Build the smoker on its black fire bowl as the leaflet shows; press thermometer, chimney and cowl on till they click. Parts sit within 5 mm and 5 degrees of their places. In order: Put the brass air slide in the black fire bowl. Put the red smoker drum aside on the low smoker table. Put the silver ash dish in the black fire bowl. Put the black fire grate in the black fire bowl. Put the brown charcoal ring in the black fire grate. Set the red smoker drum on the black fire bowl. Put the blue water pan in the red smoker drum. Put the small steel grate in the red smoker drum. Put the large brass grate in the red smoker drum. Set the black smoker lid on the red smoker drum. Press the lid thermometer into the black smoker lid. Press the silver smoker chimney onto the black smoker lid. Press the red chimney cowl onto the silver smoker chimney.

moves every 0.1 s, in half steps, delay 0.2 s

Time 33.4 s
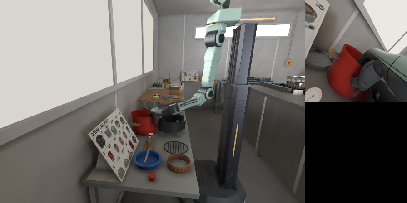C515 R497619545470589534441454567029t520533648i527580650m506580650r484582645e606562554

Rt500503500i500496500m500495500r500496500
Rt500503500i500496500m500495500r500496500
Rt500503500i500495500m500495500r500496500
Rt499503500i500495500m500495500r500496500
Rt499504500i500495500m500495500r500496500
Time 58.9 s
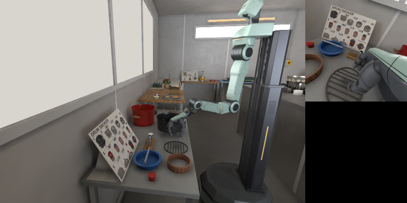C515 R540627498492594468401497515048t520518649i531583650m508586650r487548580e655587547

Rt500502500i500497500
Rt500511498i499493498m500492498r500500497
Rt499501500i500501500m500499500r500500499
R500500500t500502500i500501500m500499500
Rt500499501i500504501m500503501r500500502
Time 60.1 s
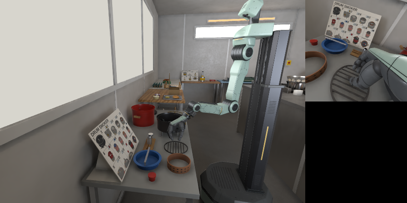C515 R540631496495594466401499514027t520533649i530579650m508579650r487548580e654587546

R502542500498500500500t500502500i500499500m500498500
R500532500t500503500m500499500
R500520500t500508498i500497499m500497499r500500498
Rt500501500i500501500m501500500r499500500
R500502500i500499500m500499500r500500501
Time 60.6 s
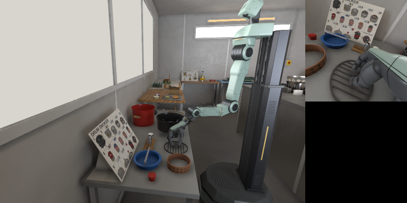C515 R540641496496594466401501514024t520535649i530579650m508578650r487548580e654587546

Rr500500501
Rt500501500i500498500m500497500
Rt500505500i500496500m500496500
Rm500496500
Rt500504500i500496500m500495500
Rt500504500i500496500m500495500
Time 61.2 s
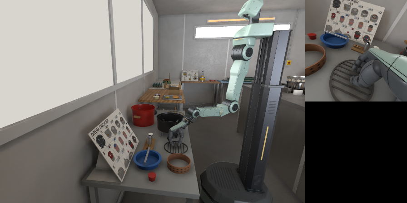C515 R540642496496594466401500514019t520537649i530576650m508575650r487548580e654587546

Rt500499500i500496500m500495500
Ri500496500m500495500
Ri500496500m500501500
Ri500496501m500501500
Ri500495500
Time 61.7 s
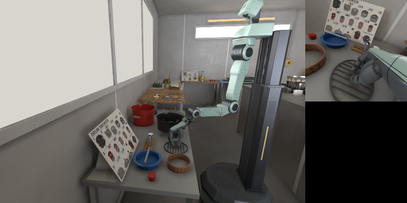C515 R540642496495594466401500514011t520539649i531570650m508569650r487548580e654587546

Rt501513497i499495498m499493498r500500498
Rt502525491i498490494m499487494r500500496
Rt504534486i497486493m499484492
Ri497485493r500500496
Rm498484492r500500497
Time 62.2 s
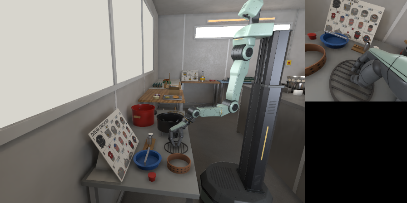C515 R540642496496594466401500514007t520541648i531567650m508567650r487548578e654587546

Rr500500497
Rr500501497
hold
Rr500501497
hold
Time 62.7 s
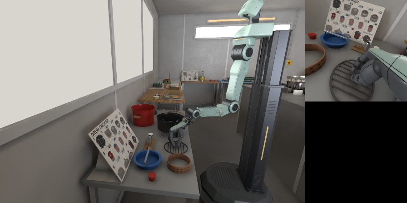C515 R540642496496594466401500514006t520542648i531567649m507567649r487549572e654587546

Rr500501497
hold
hold
R500476500t504532487r500501499
R500452500
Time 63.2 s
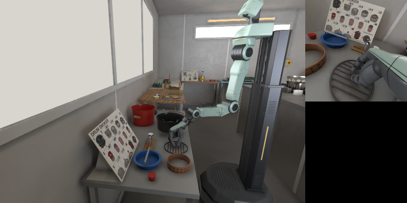C515 R540642496496594466401500514006t520542648i531567649m507567649r486550568e654587546

R500426500
R500410502
R500400504
R499398508
R498398518
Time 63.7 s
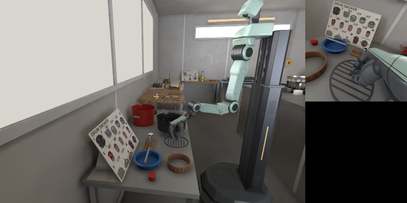C515 R540628496495594466401500514006t520542648i531567649m507567650r486551567e654587546

R496402531
R494414551
R494428569
R492442586
R491454594502500500500
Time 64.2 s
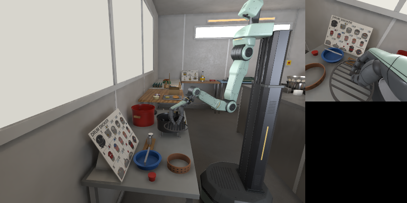C515 R540602503495594466401500514006t520542648i531567649m507567650r486551567e648586545

R492464598t503532486i497485494m500483491
R492474598
R492490600
R494508597
R495530589
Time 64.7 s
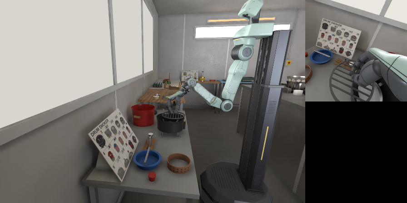C515 R538591525495594466401500514006t520542648i531567649m507567650r486551567e644585550

R496546581
R498546567
R498538553
R498522536
R499510524
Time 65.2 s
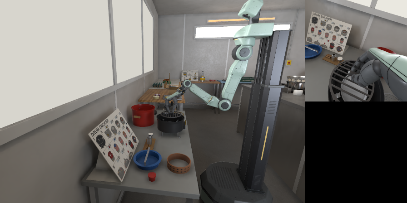C515 R536600551496594466401500514005t520542648i531567650m507567650r486551567e645585555

R499502512
hold
hold
hold
hold
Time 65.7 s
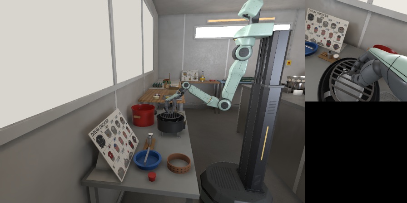C515 R536603557495594466401500514005t520542648i531567650m507567650r486551567e645585556

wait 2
R500512498502498500500
R500530498504498502500
R500548498502498502500
R500556498
R502554500
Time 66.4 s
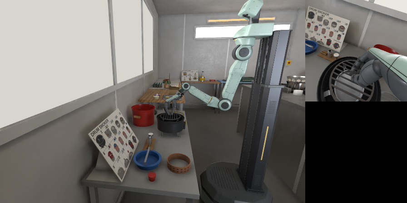C515 R536606557495595468401499513005t520542648i531567650m507567650r486551567e647586556

R502544502
R500530502
R500518500
R502512500
R502510500
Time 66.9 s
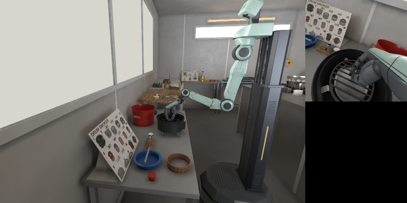C515 R536620557495595468401499512005t520542648i531567650m507567650r486551567e650586555

hold
R500500500
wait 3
Rt501516494i498493497m500491495
Rt499500500i500499500m500499500
Rt500499500i500501500m500501500
R500496500
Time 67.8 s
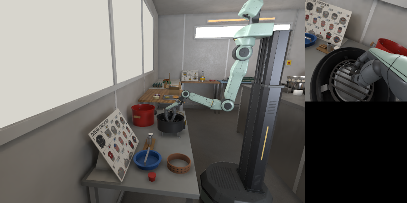C515 R536622556495595468401499512006t520542648i531567650m508567650r486551567e651586555

R502478500t500500499i500501500m500501500
R500456500i500501500
R500444500t500496500i500505500m499505500r500500501
R500442500t500492501i500509500m500509500r500498506
R500454500t500494501r500499506
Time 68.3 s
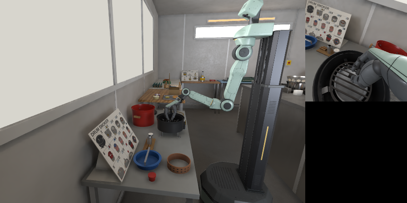C515 R536617557495595468401499513010t520540648i531569650m508569650r486551567e650586555

R500472500m501505500r500499506
R500488500r500499506
Rr500499505
Rr500499504
hold
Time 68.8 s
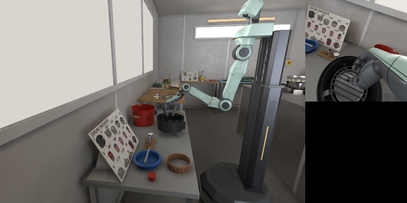C515 R536607557495595468401499513026t519533649i531578650m508579650r487549577e647586556

Ri500501500
Rt500491502i500513501m500505501r500500502
Rt500467501i500536497m500519500r499501515
Rt499443491i499561485m499554491r497528546
Rt498441481i497555480m497566479r496582549
Rt498458479i496539479m497548481r498601524
